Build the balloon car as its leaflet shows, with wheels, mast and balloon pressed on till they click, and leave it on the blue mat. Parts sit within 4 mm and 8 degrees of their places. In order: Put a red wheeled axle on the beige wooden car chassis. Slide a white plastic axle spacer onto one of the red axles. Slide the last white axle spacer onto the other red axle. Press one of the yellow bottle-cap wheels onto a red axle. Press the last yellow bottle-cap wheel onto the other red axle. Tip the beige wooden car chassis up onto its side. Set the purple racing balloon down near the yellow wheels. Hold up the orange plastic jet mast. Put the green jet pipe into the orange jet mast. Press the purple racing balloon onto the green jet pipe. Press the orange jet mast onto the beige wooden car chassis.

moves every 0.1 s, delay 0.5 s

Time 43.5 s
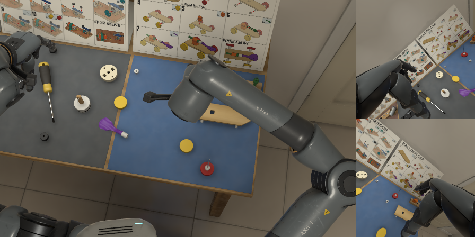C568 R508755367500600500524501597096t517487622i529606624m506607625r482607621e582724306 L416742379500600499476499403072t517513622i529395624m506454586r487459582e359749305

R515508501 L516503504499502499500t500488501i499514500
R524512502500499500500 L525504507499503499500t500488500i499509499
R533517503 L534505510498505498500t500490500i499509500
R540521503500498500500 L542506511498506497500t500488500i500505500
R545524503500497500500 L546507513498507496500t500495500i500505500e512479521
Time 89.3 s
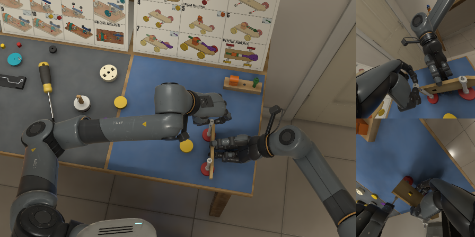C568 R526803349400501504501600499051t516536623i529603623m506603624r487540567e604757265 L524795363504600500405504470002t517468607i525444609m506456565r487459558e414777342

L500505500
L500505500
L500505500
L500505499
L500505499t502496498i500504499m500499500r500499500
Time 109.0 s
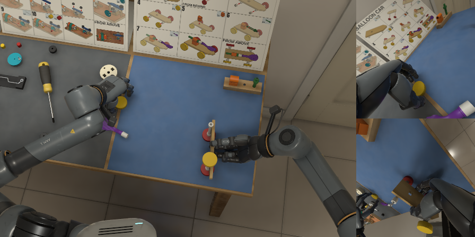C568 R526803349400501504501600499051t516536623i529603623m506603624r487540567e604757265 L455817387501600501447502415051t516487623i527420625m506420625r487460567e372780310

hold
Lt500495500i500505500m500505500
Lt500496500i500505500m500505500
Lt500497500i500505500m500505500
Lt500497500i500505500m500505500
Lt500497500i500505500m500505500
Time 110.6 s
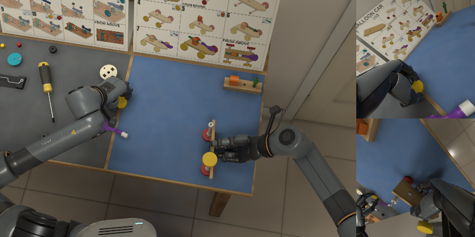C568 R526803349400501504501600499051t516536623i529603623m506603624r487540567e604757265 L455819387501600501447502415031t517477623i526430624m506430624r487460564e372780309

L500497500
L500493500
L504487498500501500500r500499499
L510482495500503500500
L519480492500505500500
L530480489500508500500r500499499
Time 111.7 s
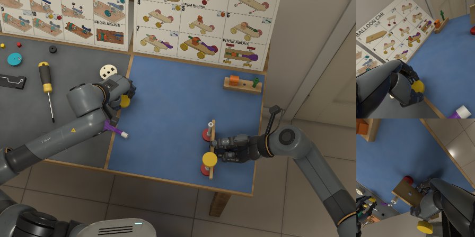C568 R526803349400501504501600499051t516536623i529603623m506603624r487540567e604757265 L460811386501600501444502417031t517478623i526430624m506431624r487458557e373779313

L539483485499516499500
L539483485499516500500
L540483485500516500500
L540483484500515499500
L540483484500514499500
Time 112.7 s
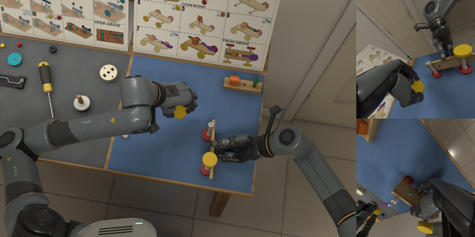C568 R526803350400501504501600499051t516536623i529603623m506603624r487540567e604757265 L503792370502600500409501459031t517478623i526430624m506431624r486457556e399777337

L506507497
L501507499
hold
hold
hold
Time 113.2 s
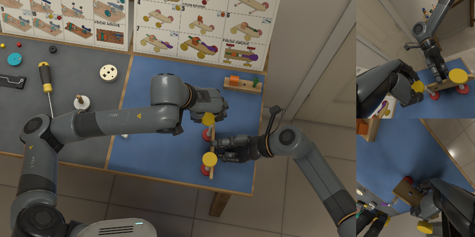C568 R526803349400501504501600499051t516536623i529603623m506603624r487540567e604757265 L522787363501600500403501476031t517478623i526430624m506431624r486457556e415773344

L500501500
L499502501
L499503501501500501500
L500503500
L500503499
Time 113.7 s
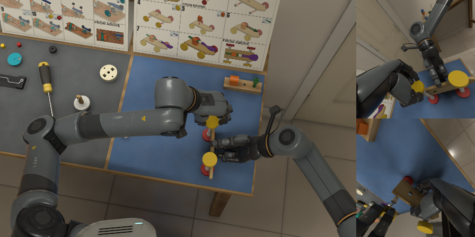C568 R526803349400501504501600499051t516536623i529603623m506603624r487540567e604757265 L523789362502600499403502477031t517478623i526430624m506431624r486457556e416774344

L500504499
L500504500
L500503500
L500503500
L500503500
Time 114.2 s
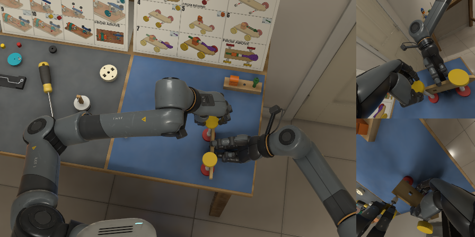C568 R526803350400501504501600499051t516536623i529603623m506603624r487540567e604757265 L523790362501600500403502477031t517478623i526430624m506431624r486457556e416775344

L500504500
L500504500
L500503500
L499503500
L499505500
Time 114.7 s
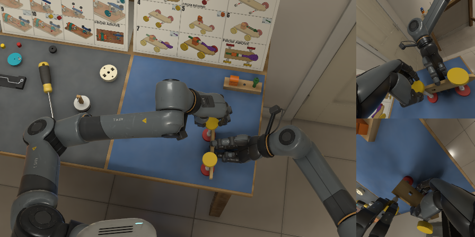C568 R526803349400501504501600499051t516536623i529603623m506603624r487540567e604757265 L523792362501600500403501477031t517478623i526430624m506431624r486457556e416776343

L500506500
L500506500500500501500
L499507500
L500509500
L500509500
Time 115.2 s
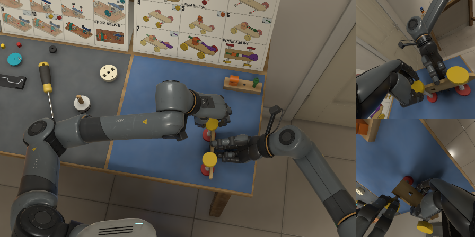C568 R526803349400501504501600499051t516536623i529603623m506603624r487540567e604757265 L523794362502600501403502477031t517478623i526430624m506431624r486457556e415776343

L499510500
L499509500
L499510500
L499511501
L499512501
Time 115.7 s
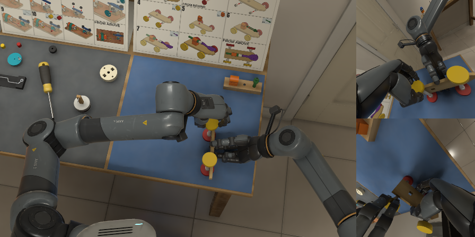C568 R526803349400501504501600499051t516536623i529603623m506603624r487540567e604757265 L523794362501600501403502477030t517478623i526431624m506431624r486457556e415776343

L499512501
L500501501500500500500
hold
L500502501499500500500
R500500500
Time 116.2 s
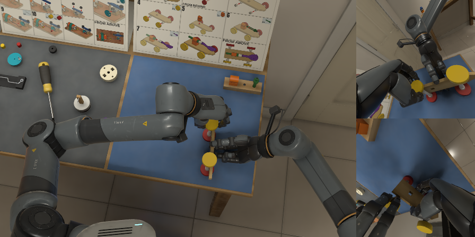C568 R526803349400501504501600499051t516536623i529603623m506603624r487540567e604757265 L523795362502600502403502477029t517477623i525432624m506431624r486457556e415777342

hold
hold
Lt503468489i499516495m500516494
Lt501485497i499508499m500508498
Lt500501500i500499500m500500501
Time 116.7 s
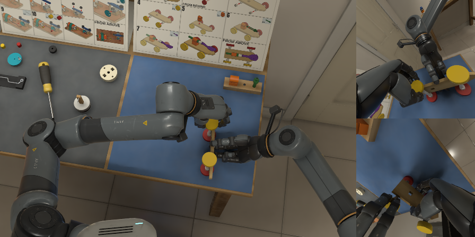C568 R526803349400501504501600499051t516536623i529603623m506603624r487540567e604757265 L523795362501600501403502477030t517477623i525432624m506431624r486457556e415777343

Lm500499500
L499502500t500501500i500498500m500498500
Lt500501500i500498500m500498500
Lt500503500i500496500m500497500
Lt500509500i501491500m500490500r500501504
Lt500507500m500491500r500502506
Lt500504500m500495500r500502508
hold
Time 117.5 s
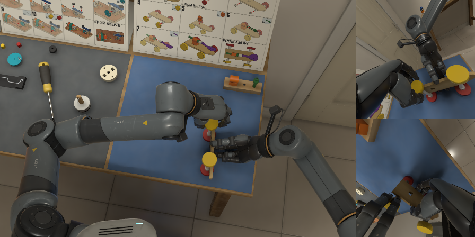C568 R526803349400501504501600499051t516536623i529603623m506603624r487540567e604757265 L523795362502600501403502477034t517480624i526430624m506429625r486457556e415777342

Lr500500504
Lt500499500
L500496500
L500491500r500500501
L495485501
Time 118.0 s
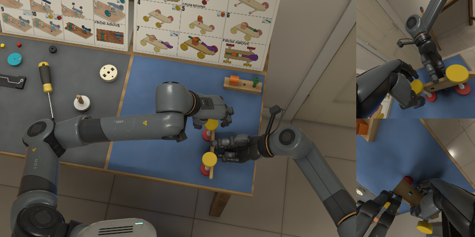C568 R526803350400501504501600499051t516536623i529603623m506603624r487540567e604757265 L523795362501600501403502477050t517487624i526421624m506420625r487459561e415777342

L488481505
L476484511
L463489517
R499496500 L454494521
R499491500 L451496522
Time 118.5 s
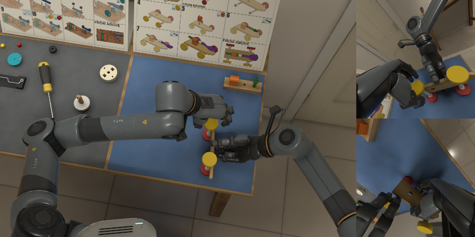C568 R526803350400501504501600499051t516536623i529603623m506603624r487540567e604757265 L523794362502600501403502477050t517486624i527420624m506420625r487460566e415776343

R498486504503497498500 L451497522
R495484511506494495500 L451498522
R491486519510489491500 L451499523
R487489524514485488500 L451499524
R486490526517482486500 L451499523
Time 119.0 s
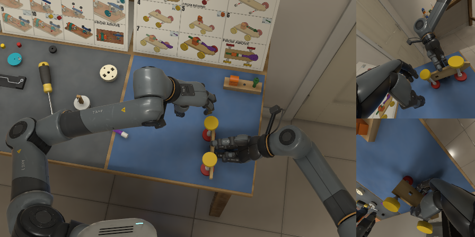C568 R526802350400501504501600499051t516536623i529603623m506603624r487540567e604757265 L508786369502600501403502477050t517486624i527420624m506420625r487460567e404773341

R486491526519481485500 L451499522
R486492524519480485500 L454499521
R487493523519480485500 L458499519500500501500
R487493522520481484500 L464500516
R487493521520481484500 L471500513
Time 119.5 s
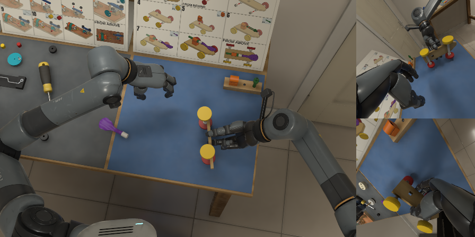C568 R522796356401513490512598515051t516536623i529603623m506603624r487540567e602755275 L481785381502600501403502477050t517486624i527420624m506420625r487460567e386770333

R487494520520480484500 L479500509
R487496520520480484500 L487500506
R486497519520480484500 L494500503
R486498519520480484500
R486501518519480484500 L499499500
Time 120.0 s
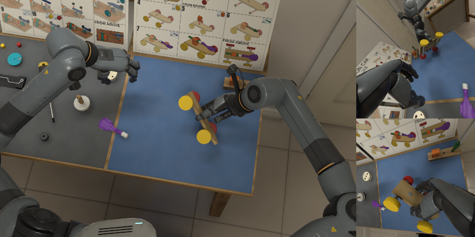C568 R515793369419548466524580555051t516536623i529603623m506603624r487540567e594751293 L457785392502600501403502477050t517486624i527420624m506420625r487460567e377767326

R486504518519480485500
R487509517520481485500 L500500500
R488514515520481485500e490493509
R489518511518482486500
R492521507516484487500
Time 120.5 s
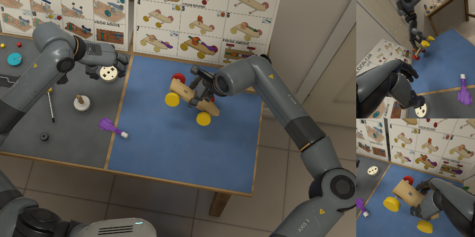C568 R509793379453581465515546587051t516536623i529603623m506603624r487540567e585744305 L450785395502600500403502477050t517486624i527420624m506420625r487460567e375766325

R495522504513487490500
R497521501510490493500
R499517499506494496500
R500513499
R500507500
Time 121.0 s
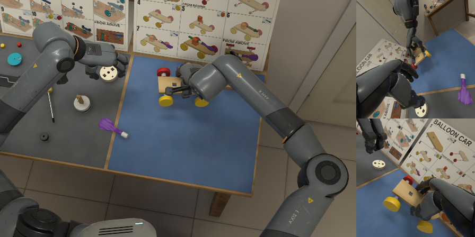C568 R503799389488598487488512599051t516536623i529603623m506603624r487540567e579741311 L450785395501600500403501477050t517486624i527420624m506420625r487460567e375766325

R500503500500500500500
hold
hold
hold
hold
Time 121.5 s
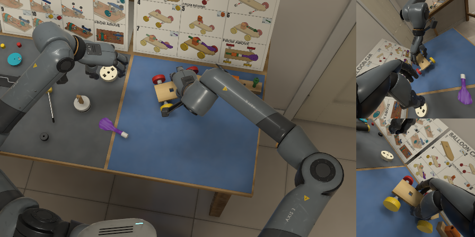C568 R502809390501600502473499596051t516536623i529603623m506603624r487540567e578744312 L450785395501600501403501477050t517486624i527420624m506420625r487460567e375766325

hold
hold
hold
hold
R500500499
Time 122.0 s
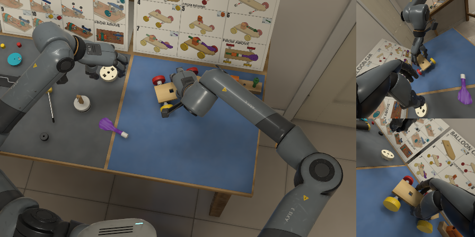C568 R502810390501600501473499596051t516536623i529603623m506603624r487540567e577744312 L450785395501600501403501477050t517486624i527420624m506420625r487460567e375766325

R501502499
R501503499499500499500
R501503499
R500503500
R500503500
